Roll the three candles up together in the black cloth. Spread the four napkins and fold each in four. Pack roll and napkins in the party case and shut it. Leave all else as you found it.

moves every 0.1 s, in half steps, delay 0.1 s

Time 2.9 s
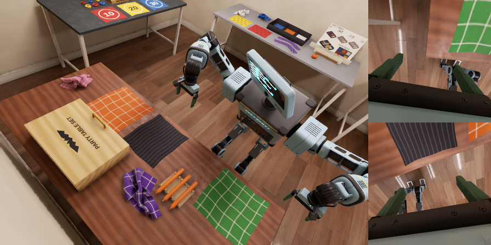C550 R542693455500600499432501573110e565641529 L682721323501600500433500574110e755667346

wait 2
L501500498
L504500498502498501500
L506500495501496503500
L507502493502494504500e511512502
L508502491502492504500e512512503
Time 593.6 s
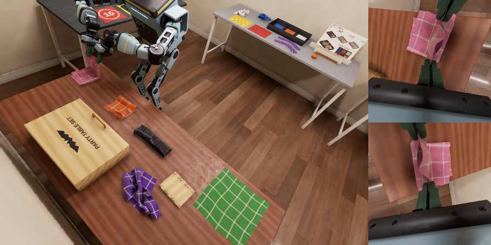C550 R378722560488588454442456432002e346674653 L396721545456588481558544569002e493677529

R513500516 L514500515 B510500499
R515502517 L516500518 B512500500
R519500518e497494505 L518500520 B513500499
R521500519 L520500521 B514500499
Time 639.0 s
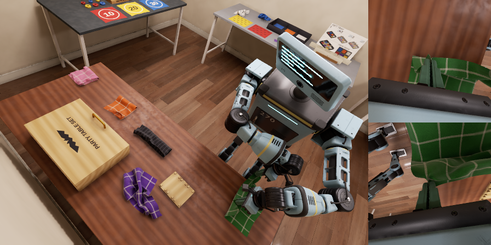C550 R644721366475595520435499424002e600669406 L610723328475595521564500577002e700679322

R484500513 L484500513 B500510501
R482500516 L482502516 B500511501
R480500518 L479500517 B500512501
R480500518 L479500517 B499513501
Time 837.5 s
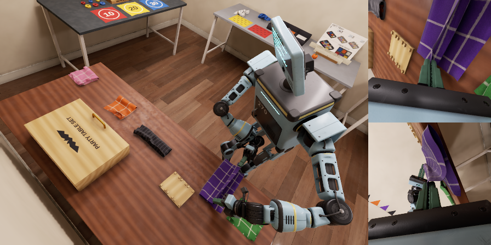C550 R629739383436510424528595489002e604715469 L588741333449575542566566463001e690679309

R513510492509498508500 L510508490502500504500
R512510493508500510500 L510510490
R512510493508500510500 L510510490502500501500
R513510492509498508500 L510510490502500504500
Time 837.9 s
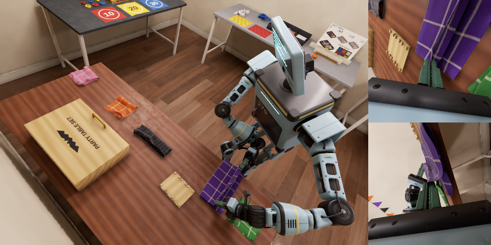C550 R632741381436510424521598495002e606715466 L590743331448574544564567463001e692679309

R510508492507498507500 L510510490
R509508494505498506500e512512501 L507508493
R507506497e512518508 L505504496
R504504501502500504500e510514510 L502502497502500501500
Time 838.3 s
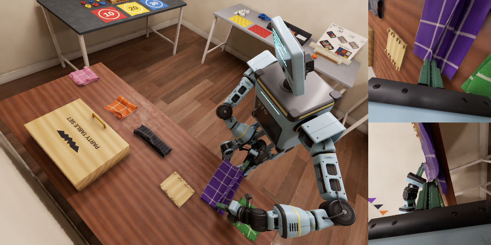C550 R634744379436511424515599501002e609717465 L592745329447572545563569464001e694680309

Re505508506 L501502498
hold
R502500501
L498498499
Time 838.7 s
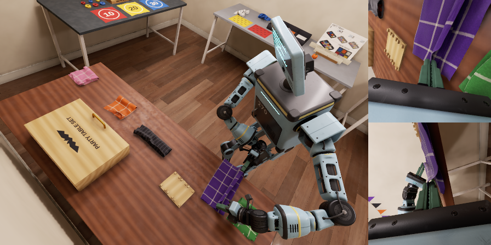C550 R634744379436510424514599502002e610718466 L593745329447572545563569465001e695680309

hold
L501500498
R503500499 L502500497497500501500
R504502498 L505500496496500499500
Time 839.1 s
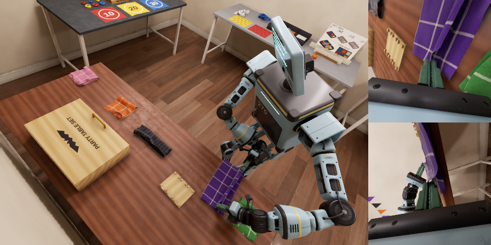C550 R634744378436510424514599501002e610718466 L593745329447572545563569464001e695680309

L506502495497500498500
R504502498502500501500 L509502494497500498500
R505502496 L510502492495502497500
R505504496502500501500 L512502493493502496500
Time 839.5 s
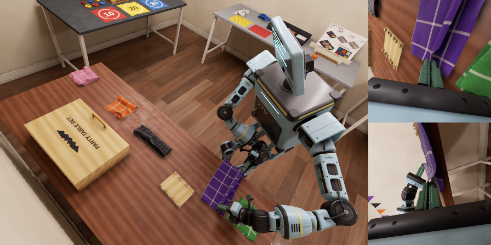C550 R635744378436510424513599502002e611719465 L595746328449574543564567461001e696679309

R502504497502500501500 L512504493495502497500
R502504497503500502500 L512504493495502497500
R505504496 L512504493495502497500
R505504496503500502500 L512502493493502496500
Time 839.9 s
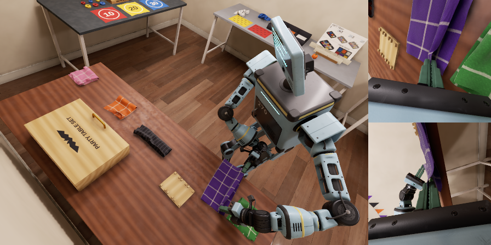C550 R636745377436511424512599504002e612719464 L597746326451577541565563458001e697678309

R504504498 L512504493493502496500
R504504498501498503500 L512504493495502497500
R504504498501498503500 L511504495495502497500
R504502498502500501500 L507502497497502498500
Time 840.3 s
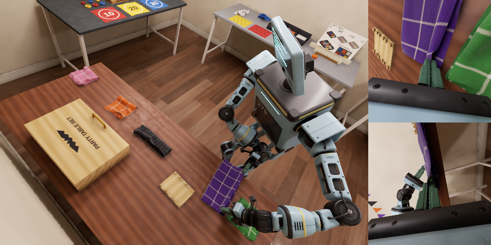C550 R637746376436510424510599505002e613719464 L600747325454580538566560455001e698677309

L503502499498502499500
L501502498
hold
hold
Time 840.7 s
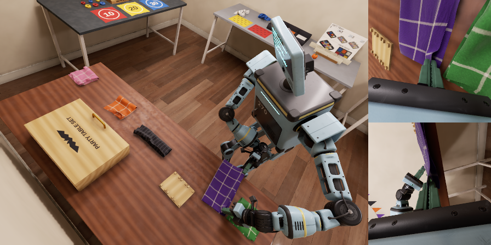C550 R637746376436511424510599506002e613719464 L600747325455581538566559453001e698677309

hold
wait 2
R500500500502500501520 L500500500500500500520
hold
hold
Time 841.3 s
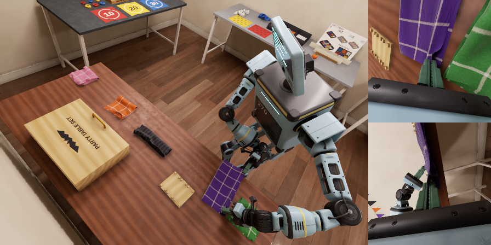C550 R637746376436511424510599506003e613719464 L600747325455581538566559453008e698677309

hold
L500498500
hold
R500498500499500502500 L501498498
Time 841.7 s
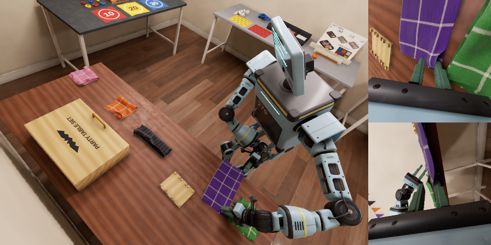C550 R637746376436511424510599506022e613719463 L600747325455581538566559453021e698677309

L501498498
hold
L500498500
R502498501
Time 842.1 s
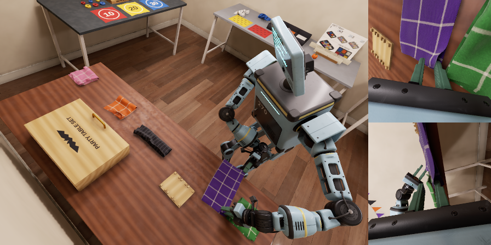C550 R637746376436510424509599506022e613719463 L601747324455581538566559453021e698677309

L501498498
hold
hold
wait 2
R502500504 L501498498498500499500
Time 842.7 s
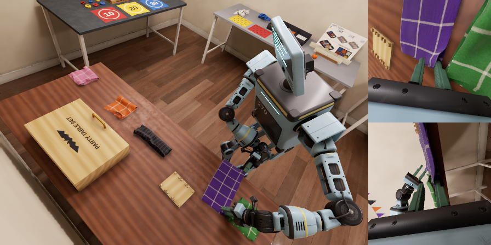C550 R638745376436510424509599506022e613719463 L601746324455581538566559453021e698677309

R505500506 L504496498
R509500511498500499500 L506492495499500497500
R513498516e506516516 L508490491498498496500
R517498521497500498500e512526525 L511488488499496494500
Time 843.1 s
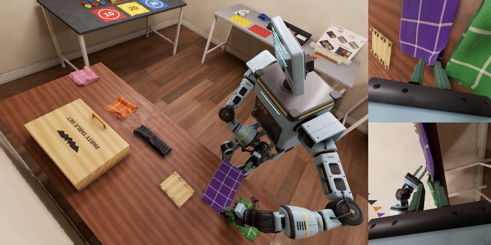C550 R639745378436510424510599505022e614719464 L602745323456582537567557453021e699676309

R519500522496500495500e511522522 L514486490499496494500
R515500525494502491500 L513482492497496491500
R511498522491502489500 L513482495496494488500
R507500522487502487500 L513480499495490487500
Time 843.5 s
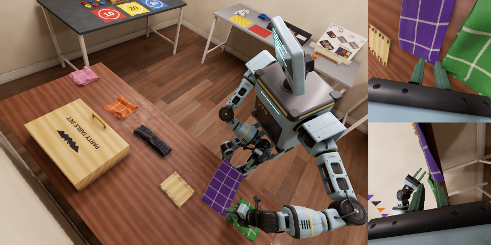C550 R643745384436510424516599500022e616724469 L605741321461586533573551455021e701673308

R503498521485502483500 L513476502493488486500
R500498522485502480500 L512472503492488483500
R498498521485502480500 L511472505493488481500
R498498521482502480500 L512474508493488481500
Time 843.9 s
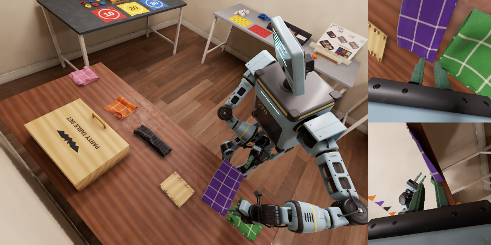C550 R643745388436511424527596490022e615726473 L607736322467591526581541459021e701672308

R498498521482504480500 L513474506492486483500
R498498518485504483500 L513476506494488484500
R497498515488502485500 L511480505495490487500e487488498
R498500511491500489500 L505486503495494489500
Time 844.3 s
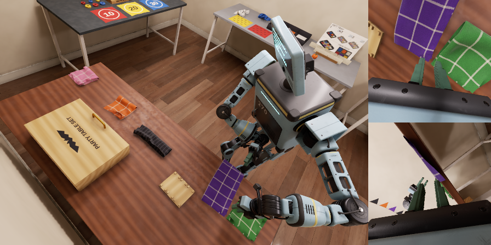C550 R642744392436510424540589478022e615728477 L610731323477595519589528465021e699670308

R500500507493500493500 L504490501497496493500
hold
hold
hold
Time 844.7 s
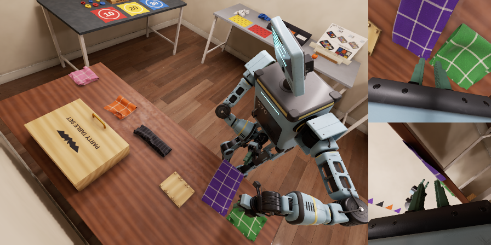C550 R642744393436510424544586475022e614729480 L611729323480597516591524467021e698669308

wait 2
B500500501
B498499508
B495497521
B492495536
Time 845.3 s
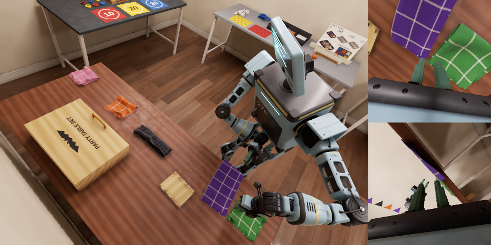C550 R644745392438510422545586476022e614729478 L615730321480597516592524470021e703669309

B490494548
B487492559
B485491567
B484490572
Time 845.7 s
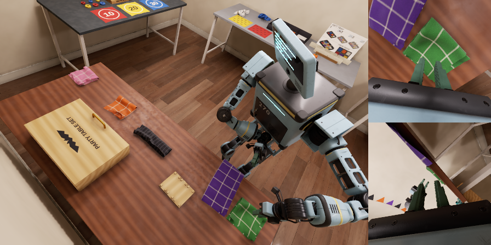C550 R657745391450510414547586483022e615729473 L638730316478597513596524483021e723669314

B484490573
L499500502 B485491571
B486491566
B488492558
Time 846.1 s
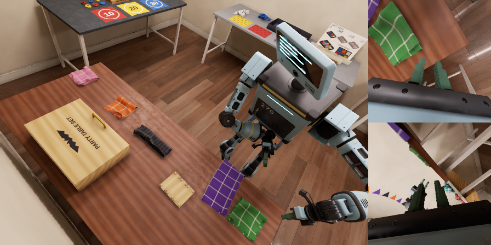C550 R677744392470510405550586493022e618729462 L674729315475597508597524504021e757669331

B490494546
B493496533
B496498518
hold
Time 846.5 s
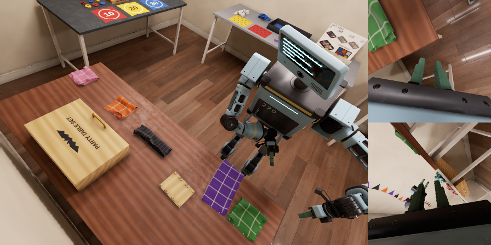C550 R688744394482510402550586499022e621729456 L695729318474597505596524516021e778669347

hold
hold
hold
hold
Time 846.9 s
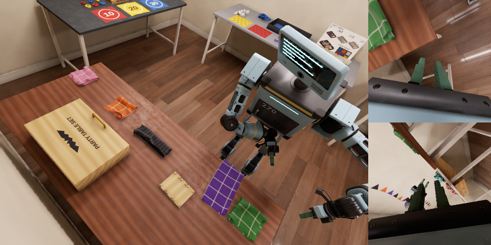C550 R688744394482510402551586500022e621729456 L695729318475597505596524516021e779669348

R497500501499502497522 L498500503499500502534
R493500500497504493500 L494502508
R489500502493506488500 L491502513496498502500
R483500503492506483500e495516525 L488502518495498504500
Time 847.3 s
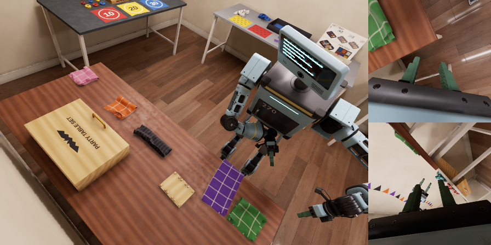C550 R686744394480509402555584496044e621730457 L694730320474596503595526517055e779669348

R479500505489508478500e495522540 L486504524494498505500
R474502506488512475500e496520538 L483506529494498505500
R474500506487512472500 L480504530492498504500
R472502505487512472500 L480506530492498504500
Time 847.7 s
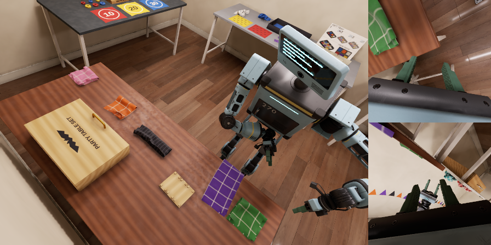C550 R682745395475505403566574486044e620733463 L691730325470595499594530517055e780669349

R472502505486512474500 L480506530493498507500
R472502505488512475500 L481506528493498507500
R474500506489512473500 L481504528493498507500
R474500506487512472500e503512528 L480504530494500505500
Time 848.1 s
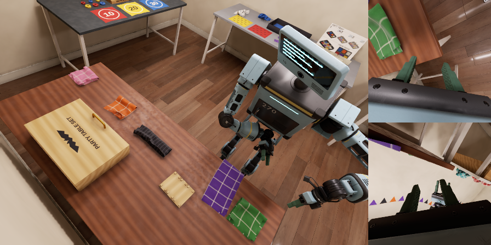C550 R675745397466502406579555472044e619736468 L686732332465593492592536516055e780670349

R472502505487512472500e506518538 L480506530494498505500
R474504506487512472500e506514533 L480506530491498506500
R473502508488512475500 L483504529491498506500
R472500505488512475500 L481502528493498507500
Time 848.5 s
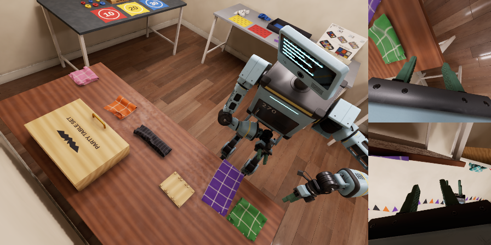C550 R670746398459501409585537462044e620738474 L682732337462591486590540515055e779671348

R474502506487512472500 L480506530494498505500
R472504505487514472500 L480506530494498505500
R474504506488512475500 L483504529494498505500
R474502506488512475500 L483504529491498506500
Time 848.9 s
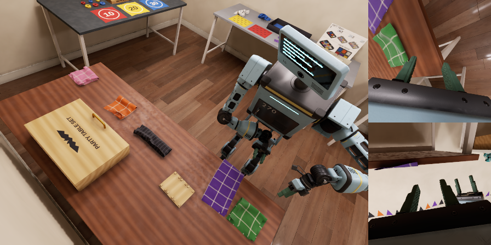C550 R663746400450502414586513450044e620740479 L677734344458589480588545514055e777674347

R474502506487512472500e505508525 L480504530491498506500
R474502506487512472500e511512534 L480506530494498505500
R474504506489512473500e509510530 L480506530494498505500
R474504506487512472500 L483504529491498506500
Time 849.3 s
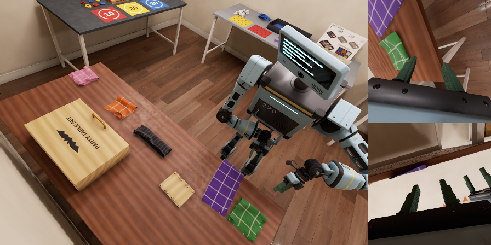C550 R657747401443505418581491442044e621742484 L673735351454585475586550513055e772678346

R472504505486512474500 L481504528491498506500
R474504506488512475500 L481506528493498507500
R474504506487510472500 L481506528494498508500
R475504505487508472500 L478508529495496511500e476522496
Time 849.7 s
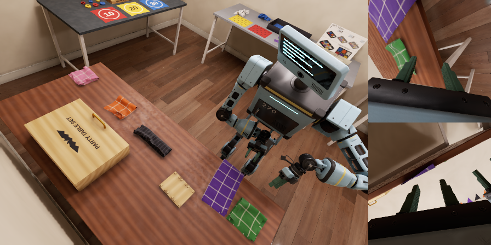C550 R651748402437509423572469438044e621742488 L669736357450581469583555511055e767683345

R474504502486504474500 L478512526494494515500
R473502501485502473500 L478514526495494518500
R474502499483502472500 L479516524497494519500
R476502500485500473500e475496512 L477514523495492521500
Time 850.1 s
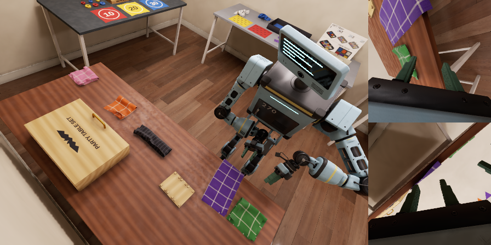C550 R646748403438513423563451440044e619742491 L665738362443574465576564512055e764688345

R476502500485500473500 L475516522495492521500
R476500500484500474500 L477516523495492521500
R477502499483500472500 L477514523495492521500
R476502500483500472500 L477514523497492522500
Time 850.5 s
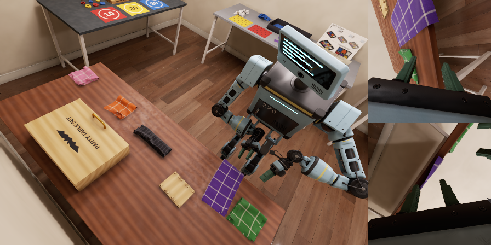C550 R641749403440515421552432448044e614741494 L659741367434563459564576514055e761698348

R476502500485500473500 L477514523497494522500
R477502499485498473500 L479514524495494521500
R475502498484500474500 L478514521495492521500e480540523
R474502499484500474500 L478514521495492521500
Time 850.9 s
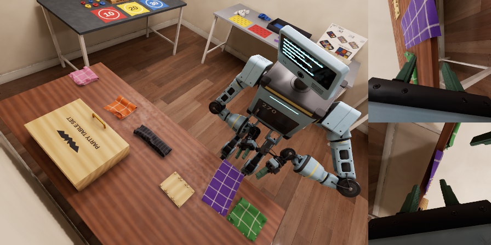C550 R635749402445517419534415459044e608739499 L654745373427549452548586515055e756710354

R476502500485500473500e473490515 L478514521495492521500
R476502500483500472500 L479516524498492521500
R477500499483500472500 L479514524498492521500
R476500500485500473500 L480512523495492521500
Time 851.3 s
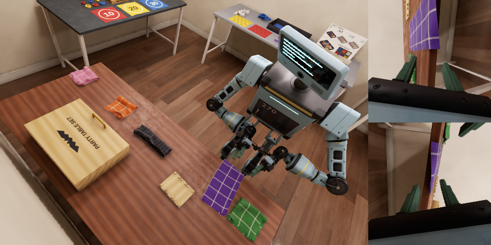C550 R630749402448518417517406469044e604737502 L650747377424537448534593516055e753717358

R476502500485500473500 L482514524495492521500
R476502500484500474500 L480514523497494519500
R478500500486500478500 L482512519498494518500
R484500499489498480500 L486510517497494515500
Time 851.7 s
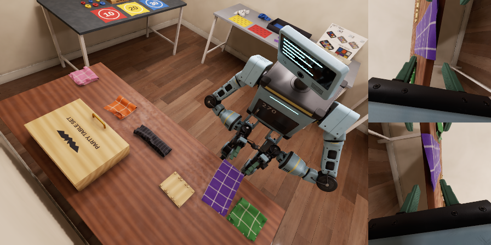C550 R624750402452517414497402482044e600735507 L645750382422523442518597514055e748726367

R488500499491500484500 L491508513498496511500
R493500500494500491500 L494506508497498508500
R496500499498500496500 L495502504
L499500502
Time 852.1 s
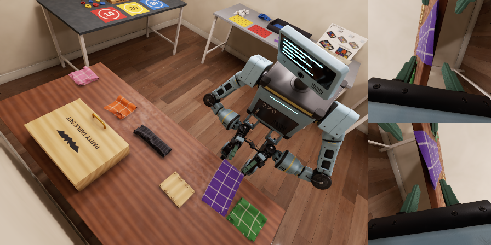C550 R623750402453517413489401487044e599734509 L644752384422517440511599513055e747729370

hold
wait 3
L498500499
hold
Le496496495
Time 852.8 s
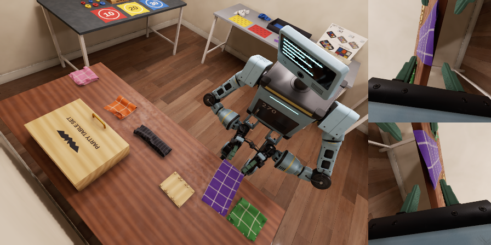C550 R622750402453517413489402487044e598734509 L643752384422517440511599513055e746729370

hold
hold
hold
R498500499 L499500497
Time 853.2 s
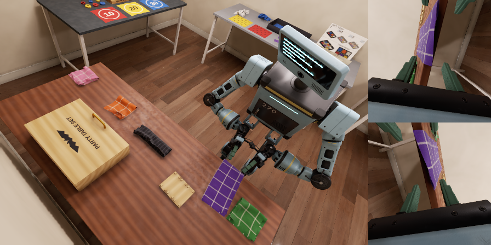C550 R622750402453517413489402487044e598734509 L643752384422517440511599513055e746729370

R498500496 L496500495
R496500492e492496490 L494500491503500499500
R493498488501500498500 L492500490
R490498486 L490500486501500498500
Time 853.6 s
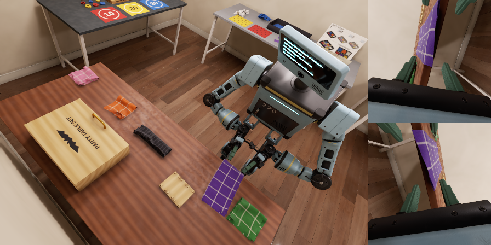C550 R622749401453517413489402487044e598733508 L642752383422518440511598514055e746728369

R490500486501500498500 L488500485502500497500
R488500485504500498500 L487500487504500498500
R490498483 L487500487
R490498483502500497500 L487500484504500498500
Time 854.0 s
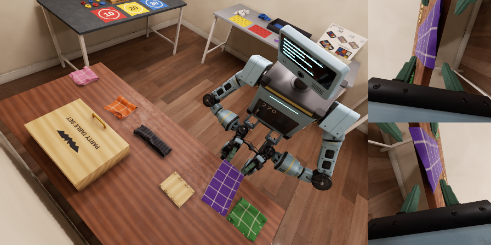C550 R619749397454520414487402485044e596733505 L640752380422520440513598516055e744727368

R488498485502500497500 L487498484
R489498488504498498500 L489496488502500497500
R492498490504498498500 L492498490502500497500
R493498493 L493498493
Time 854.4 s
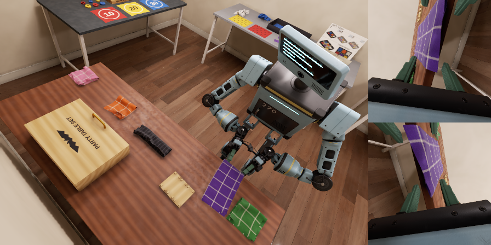C550 R617749394455523414485403482044e595732504 L637751377423523441515597518055e743726367

R496500495501500498500 L496498495501500498500
hold
hold
hold
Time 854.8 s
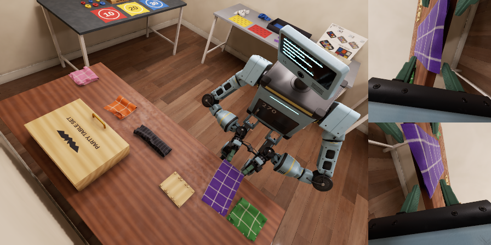C550 R616749394455523414484403482044e595732503 L637751376423524441516597518055e743726366

hold
R498500499 L498500499
hold
R498500499 L498500499
R498500499
L498500499
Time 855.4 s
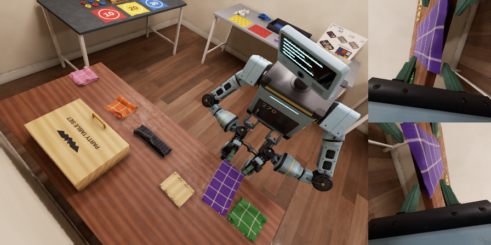C550 R616749393455523414484403482044e595732503 L636751376423524441516597518055e742726366

R498500499
L499500497
R498498499
R499498497 L498498499
